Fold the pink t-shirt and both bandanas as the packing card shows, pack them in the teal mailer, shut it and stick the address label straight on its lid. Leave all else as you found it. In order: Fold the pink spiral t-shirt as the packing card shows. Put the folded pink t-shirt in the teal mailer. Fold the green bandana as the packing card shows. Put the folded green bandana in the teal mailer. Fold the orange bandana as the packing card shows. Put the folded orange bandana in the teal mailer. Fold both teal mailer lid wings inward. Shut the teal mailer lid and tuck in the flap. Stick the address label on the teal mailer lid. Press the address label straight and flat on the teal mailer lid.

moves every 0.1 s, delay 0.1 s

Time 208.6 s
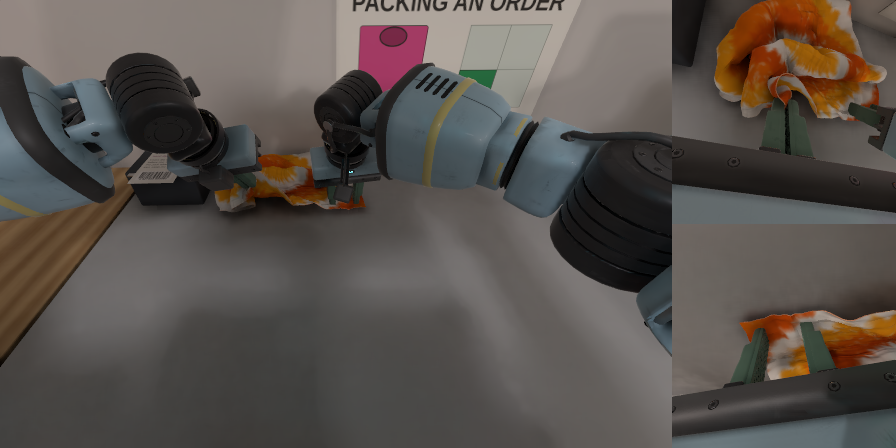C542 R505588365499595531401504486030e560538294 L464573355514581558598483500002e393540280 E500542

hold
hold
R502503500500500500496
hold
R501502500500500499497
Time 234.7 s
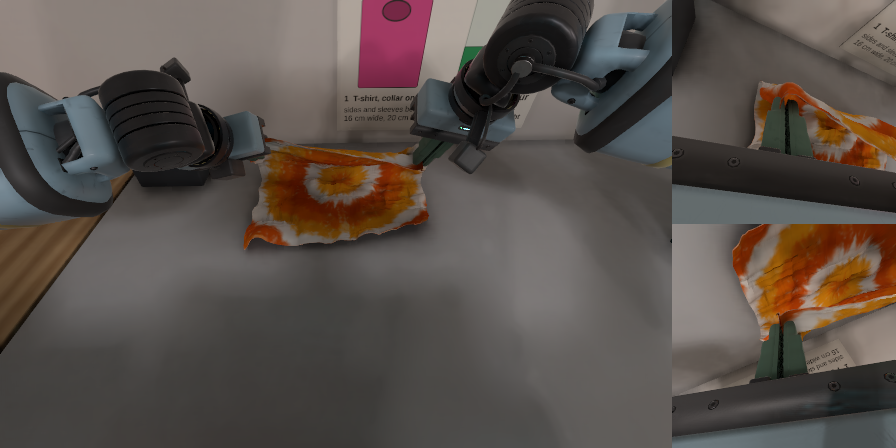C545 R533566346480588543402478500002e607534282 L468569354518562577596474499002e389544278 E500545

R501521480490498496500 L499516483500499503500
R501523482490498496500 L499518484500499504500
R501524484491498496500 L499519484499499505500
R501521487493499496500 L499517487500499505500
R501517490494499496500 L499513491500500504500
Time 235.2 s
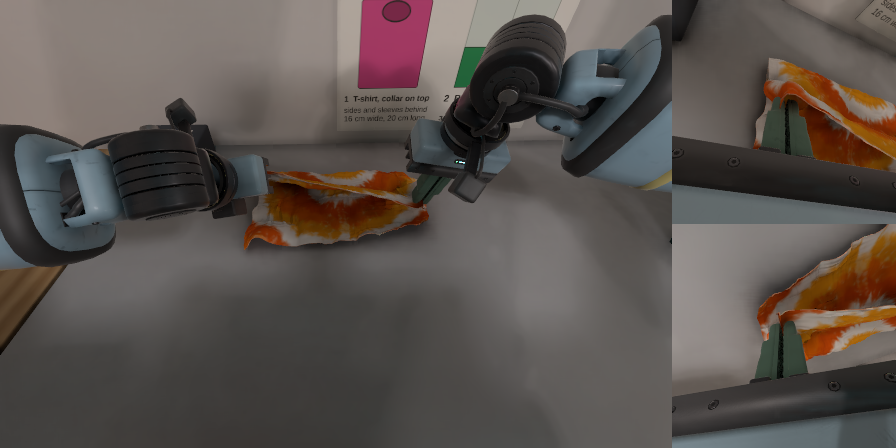C545 R533577337485595527401484500002e606537283 L468577345513563577598481499002e388547278 E500545

R501510494 L499508495
hold
L499501500
hold
L499501500
R500504499499500499500 L499502497
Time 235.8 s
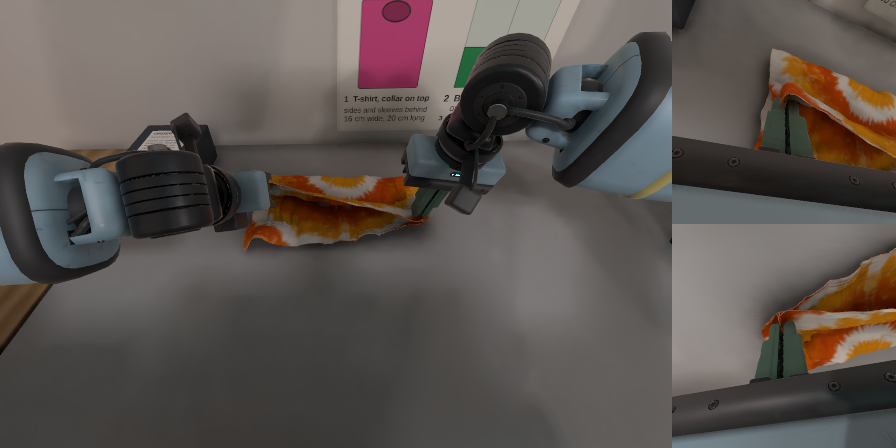C545 R533579336486596524401486500002e606538283 L469579343512563577598482499002e388548277 E500545

R500508498498500498500 L499503493e498498499
R501511498498500498500e497499502 L499504489
R501511497498500498500 L499504488500499500500
R501508498499499498500 L499505489
R500507498499499498510 L499504492500500500510
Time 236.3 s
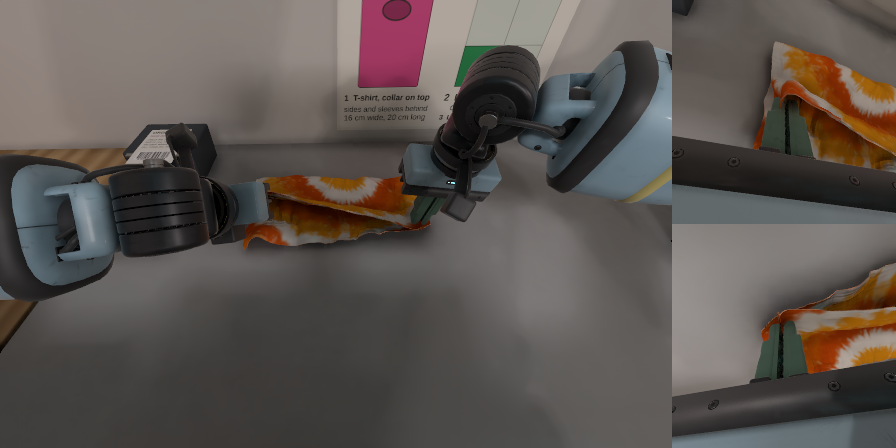C545 R533583334489597522401488500002e605538284 L468581338512563577598482499002e387548277 E500545

R501505499499500499507 L499503495500500500508
R501502500500500500507 L499501497500500500515
R502500500500500500500
R502499500500500500517 L499500499500500500509
R502499500 L498501499
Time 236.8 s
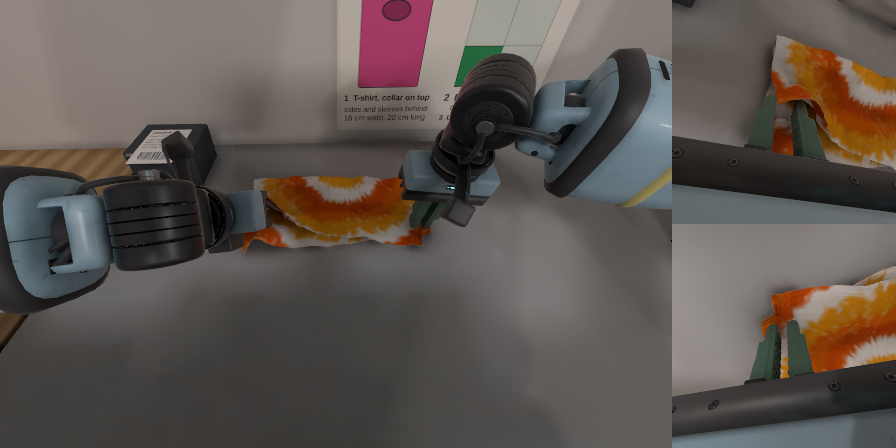C545 R534584334490597521401489500008e605538283 L468581337512563577598482499026e386549276 E500545

R502498500500500500520 L498500498499500500503
R502495500 L497499492
R503491500499500500503 L497497486498500500503
R503485500498500501500 L496496479497500500500
R503481500498500502503 L495494475496501500503e492492493
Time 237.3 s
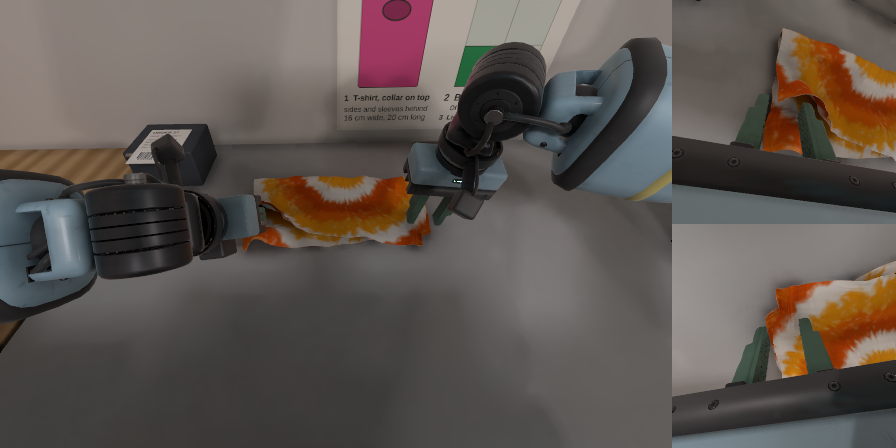C545 R536580334489597519401489500032e606536283 L466580331512565575598482500032e384548274 E500545

R503480499498500502500 L494493477496501500500e492490493
R505481499498500502500 L494492481495501500500
R507482501 L493489487493501500500
R510482503499500501505 L493484493491502500504
R513483505499500501500 L492480495490502499500
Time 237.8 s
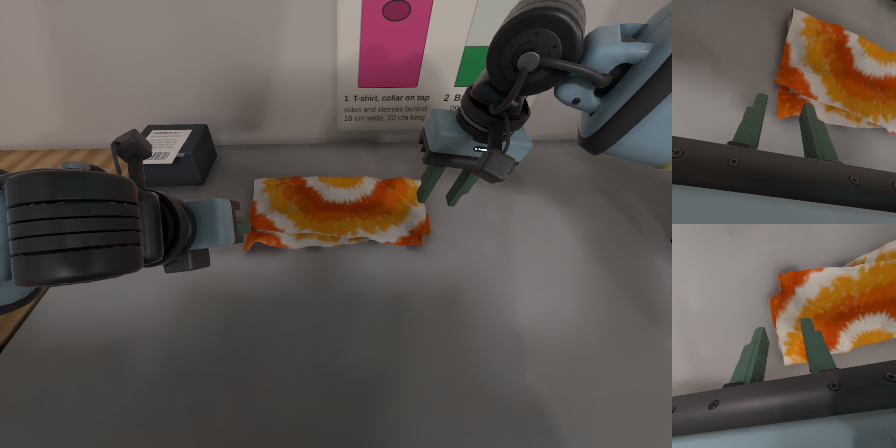C545 R539570334486598517401485500040e608533282 L462575322514573567598482499039e380543270 E500545

R515483507499500502500 L492477495489502499500
R515484508498499501500 L491475496488502499500
R515486508498499501504 L492476496488502498505
R512489507 L494479497490502498500e499485497
R509491505 L496484497493502499500
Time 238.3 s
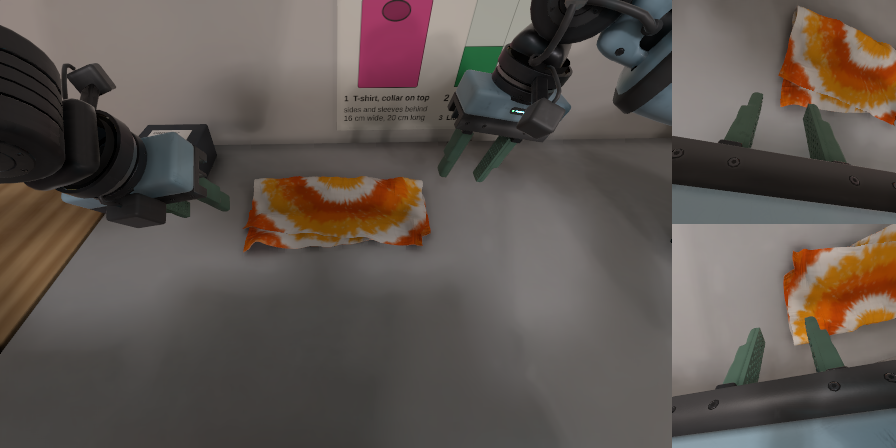C545 R547562338483598514401483500044e609530280 L458562319518585550598479499044e378535268 E500545

R505495503 L497491498496501500500
R502498501
hold
hold
R500501501 L504507506499500502500
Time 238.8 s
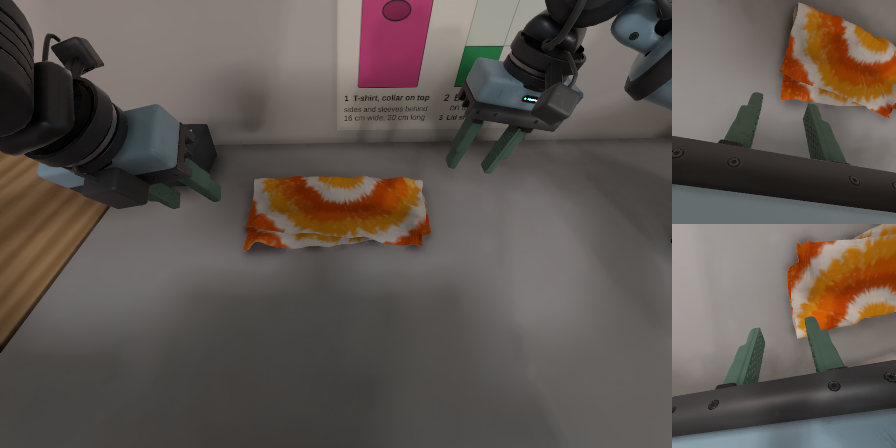C545 R548560339483598514401483500044e610530280 L458560319519586547598479499044e377533267 E500545

R499501502499500500500 L509513512498500504500
R499502504 L513519517496500505500
R499502504499500499500 L514521520496500506500
R499502504499500499500 L516524521496500507500
R498502505499500499500 L516525522495501508500
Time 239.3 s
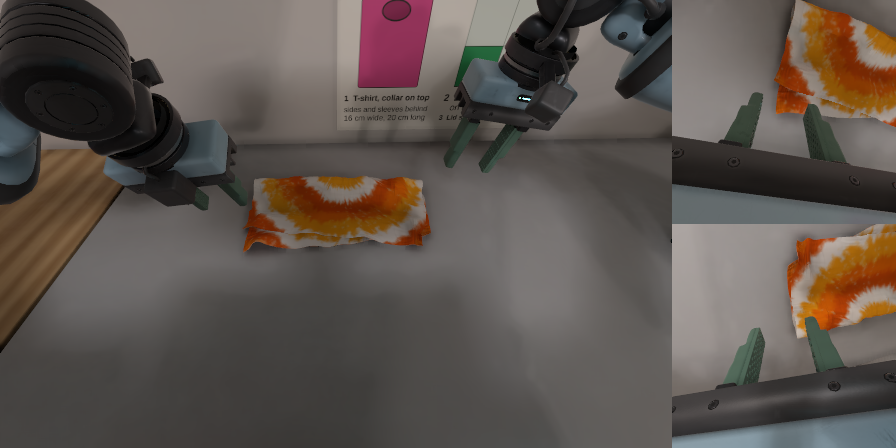C545 R547561340484598512401484500044e608530281 L464570328510591541599489500044e388535277 E500545

R498502506499500499500 L516525521495501508500
R498502506498500499500 L514523518496500506500
R498502506498500499500 L511521513498500504500
R498502505499500498500 L508519509499500503500e514502507
R498503505499499498500 L505516505e508504504
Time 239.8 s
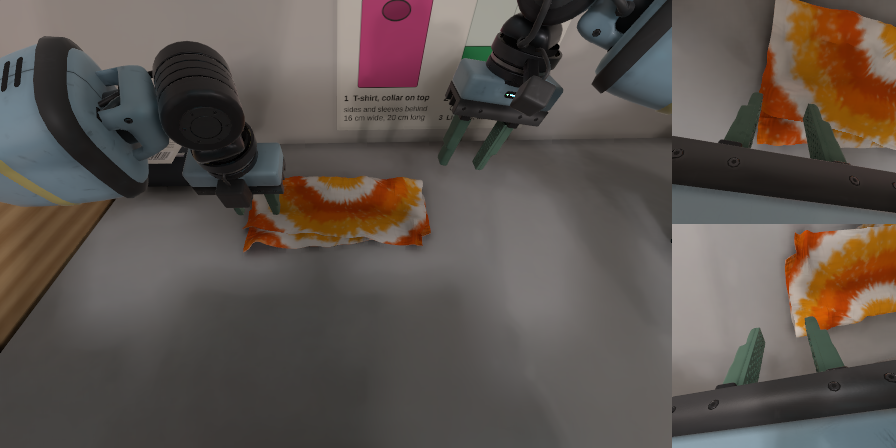C545 R546562344486599510401486501044e603530284 L471583337500594534600500500044e401539285 E500545

R499503506 L503513501e502506501
R499503506498500499500 L501513499
R498502506498500498500 L501511500500501500500
R497502506 L501510500
R498502506499500499500 L501506500500500500500
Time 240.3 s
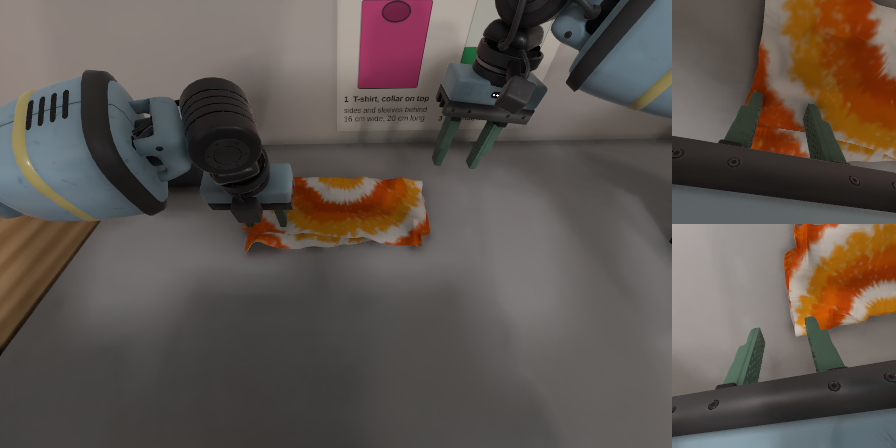C545 R545564347489599507401489500044e599530286 L472589337500594534600500499045e402542286 E500545

R499502505499500499500 L500503499
R498503505498500499503 L500503498
R498503505 L500503496
R498503504499500499500 L500503494
R499503503 L500503492
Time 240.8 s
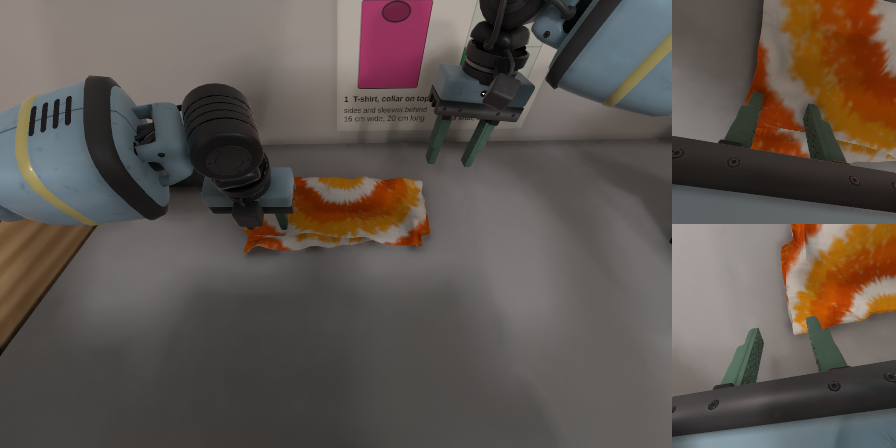C545 R544565349490599504400490500047e595530288 L472589336500594535600500499044e401542286 E500545

R498502503499500499500 L500503490
R498502503 L501503489
R499502502500500499500 L501503489
R499503501500500499500 L501503488
R499503501 L501503488
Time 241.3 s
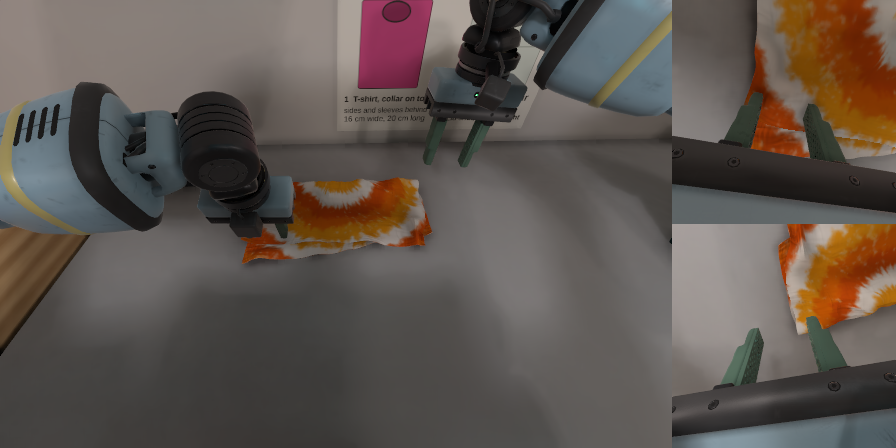C545 R544566351492600503400492500047e592530289 L473589331500594535600500499044e400542285 E500545

R499503502499500500500 L501503489
R498503502 L501503490
R498503502499499499500 L501503492
R499503501 L501502494
R499503501 L502500495e499496500
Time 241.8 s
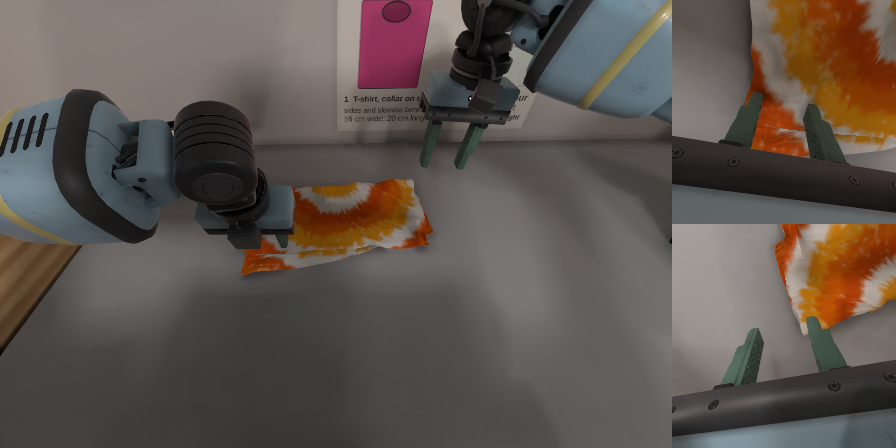C545 R543568351493600502400493500047e590530289 L473589326500594535600500500044e399543285 E500545

R499503501 L502496497500500500500
R499503501 L502489499502500500500
R499502501500500499500 L503484499
R499503501499500499500 L503482499503500500500
R499503501 L505483499503500500500
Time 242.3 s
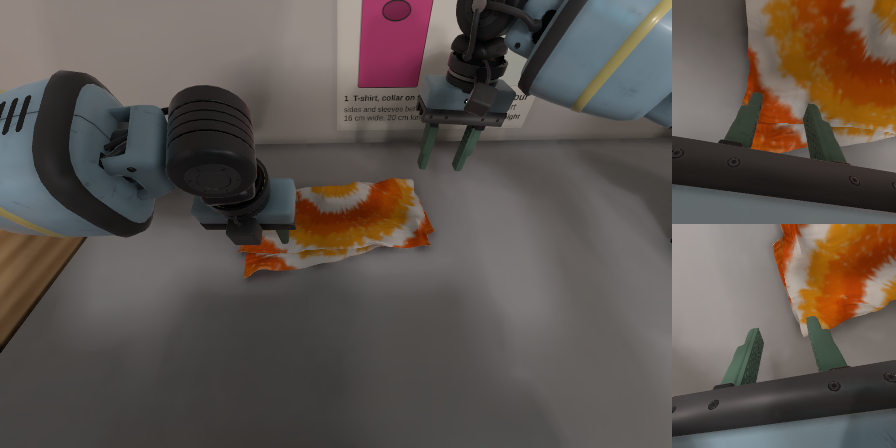C545 R542569352494600501400494500047e589531290 L475583325500593538600500500044e400538285 E500545

R499503501 L510484498503500499500
R499503501 L517484497504500499500
R499503501 L526483495505500499500
R499503501500500499500 L534483494505500499500e527489510
L540484493506500498500e533486510
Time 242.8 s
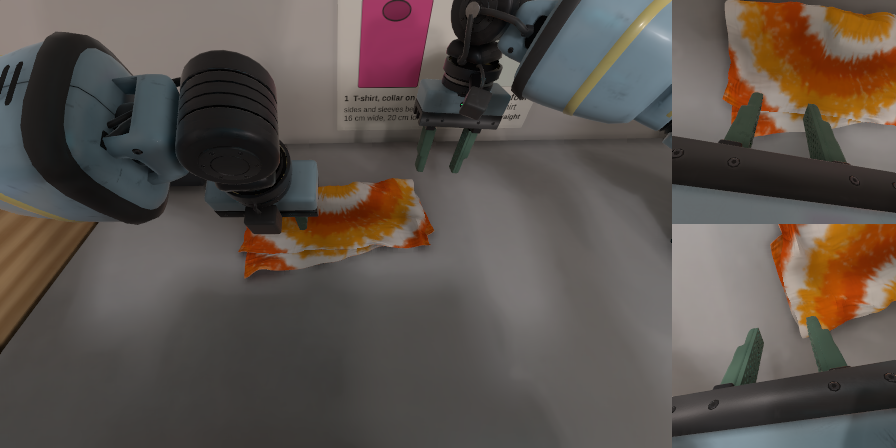C545 R542570352494600501400494500047e588531290 L486574323502589545600499499044e409534288 E500545

R500502500 L543484493506500498500
R500502500 L542485493505500498500
R500502501499500500500 L539487493505500498500
R499501501 L532489494504500498500
R499501500 L524492496503500499500
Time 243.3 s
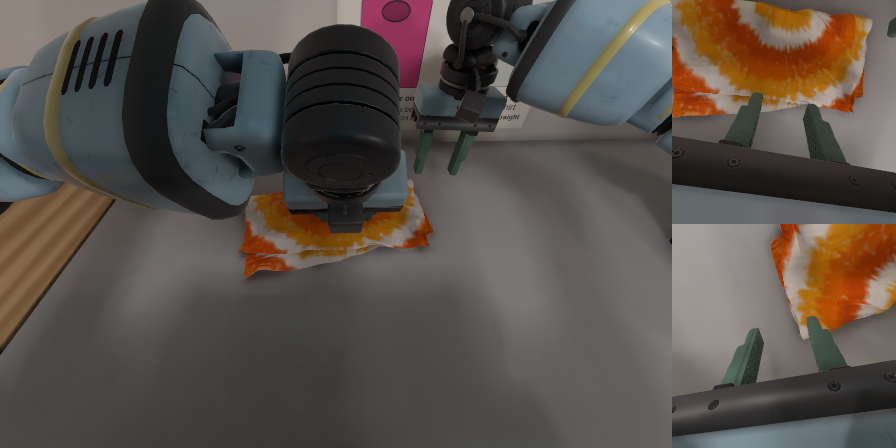C545 R542572353495600500400495500047e587532291 L507567319504585553600495499044e428529292 E500545

L513495498
hold
L500500500
hold
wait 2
R500499499500500500497 L489504502497500500500
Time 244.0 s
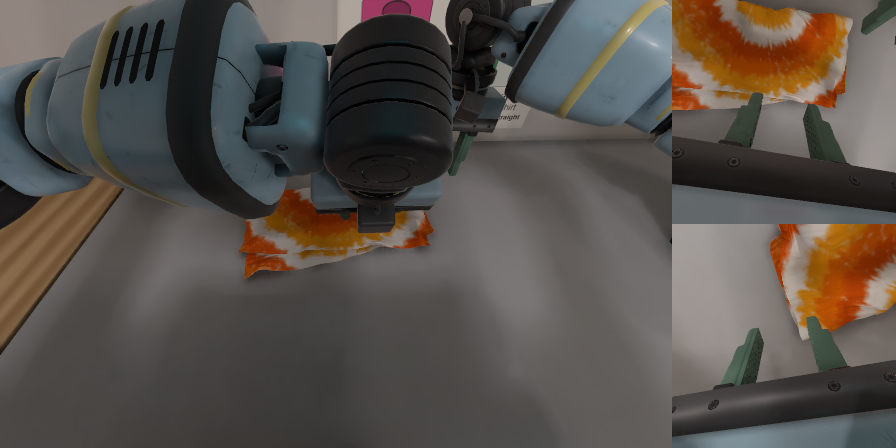C545 R542572353495600500400495500047e587532291 L510566319505584554600495499044e431528293 E500545

R500498498501500500496 L476509504493500501500e477503498
R500497497501500501500 L465513506490500501500
R500496496501501501500 L459514507487500501500
R500496496501501501500 L455516508486500502500
R499496496501500502497 L454517509486500502500
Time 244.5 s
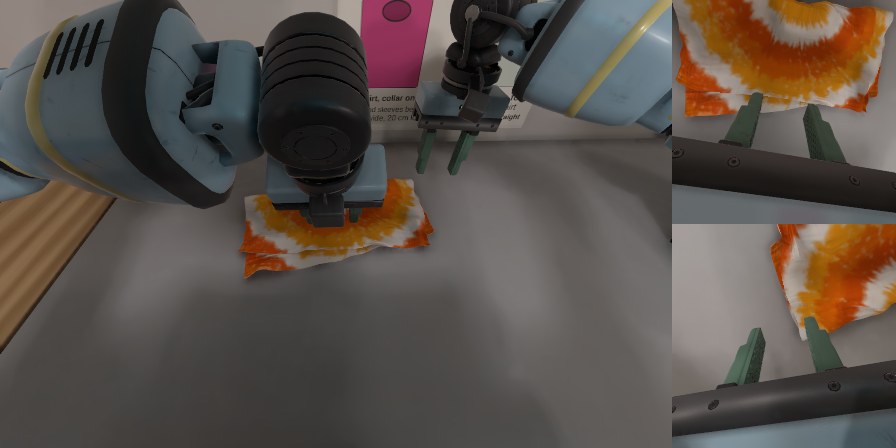C545 R542570351494600502400494501043e590531290 L494571322503592539600497500044e415533290 E500545

R500497495501500502500 L456518508486501502500
R500498494501500501500 L461517507488501502500e474509491
R499500493502500502500 L471516505491500502500e482506493
R498500492502500502495 L480515504494500501500
R497500492502500502500 L490516503
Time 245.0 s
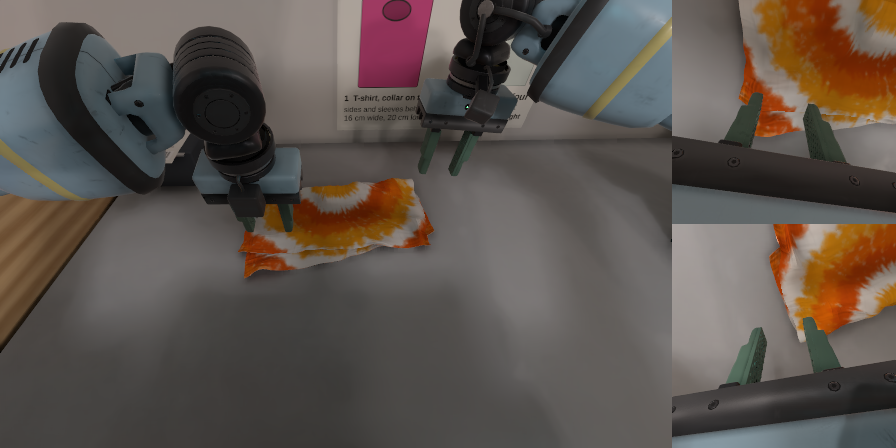C545 R541569348490599505400490500035e595532288 L474580325500598519600500499044e403539286 E500545

R494501491502500503497 L496517503
R493501489502501504500 L499516502
R492500488502501504497 L499516501
R491500487502500504500 L499513501
R489501487502500504500 L500508500500500500495
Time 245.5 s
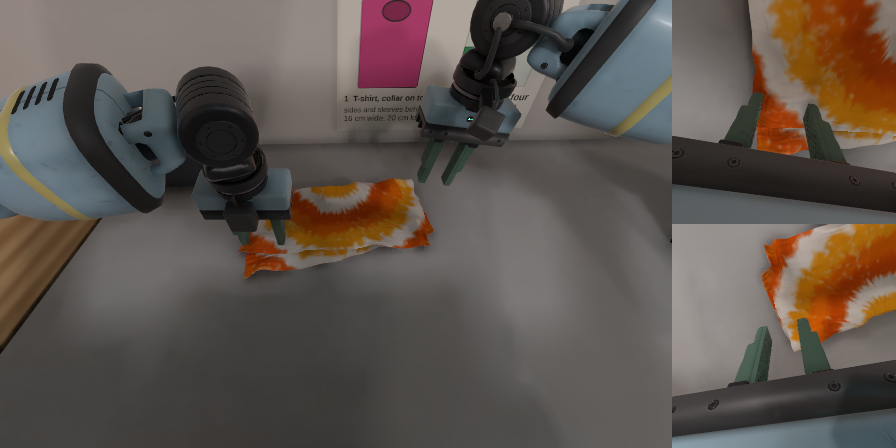C545 R538569342485598509401485501029e601534286 L472589326500598518600500499044e401543286 E500545

R488502486502501504500e508500496 L500504500
R487502486503501504495 L501504500499500500494
R487502486503500504500
R486502486502500505497 L502504500500500500496
R485502486502501505500 L503504500
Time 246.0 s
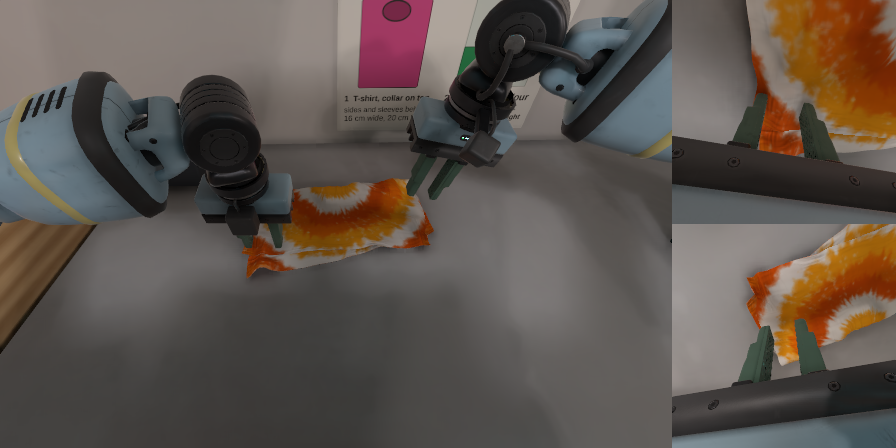C545 R531570335478596514403477500020e605535284 L472589326500598517600500499032e402543286 E500545

R486501486502501505497 L503504500500500500495
R486501487502500504500 L503504500
R486502488502500504500 L503504500500500500496
R485503488502500504500 L503504500
R486502489502501504495 L503504500499500499495
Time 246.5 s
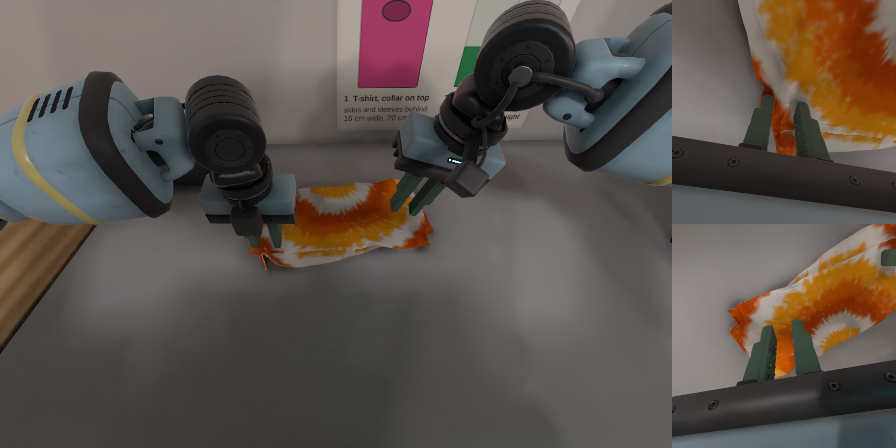C545 R523571327470594518405470500018e606537283 L474589326500598518600501499023e403543287 E500545

R487502490501501504500 L504504500
R487502491501500504497 L504504500500500500495
R488503492501500503500 L504504500
R489503493501500503500 L503504499500500500494
R489503494500500503500 L503504499
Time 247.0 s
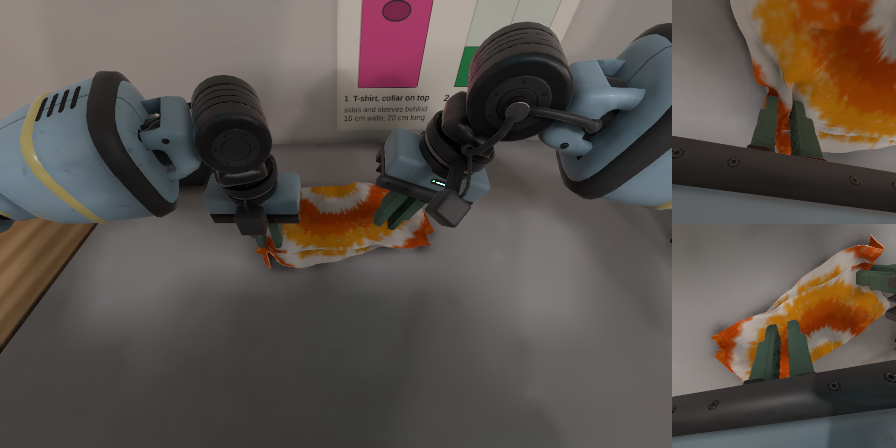C545 R516573322464591521407463500010e606539283 L475589327500598518600500499009e404543287 E500545

R489503495 L503504500
R489503496500500502500 L503504500
R489504496500500502500 L503504500
R489505496500500502500
R489506496500500502500e496500502 L501504499500500499500
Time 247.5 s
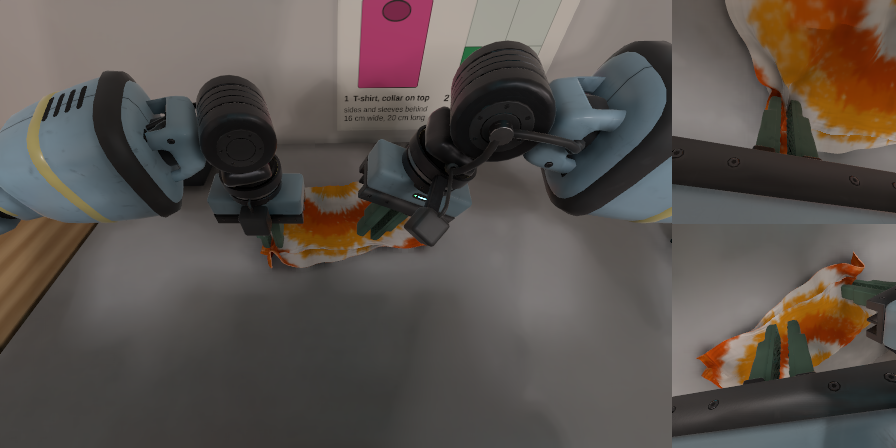C545 R510574319461590521408460500010e603541285 L476589327500598518600500499008e405543287 E500545

R490506497500500502500 L500502499500500497500
R490505497500500502500 L498500498501500493500
R490505497500500502500 L497495497502499489500
R490504497500500502500 L495491496502499485495e473504486
R491504497 L495488496502500483500
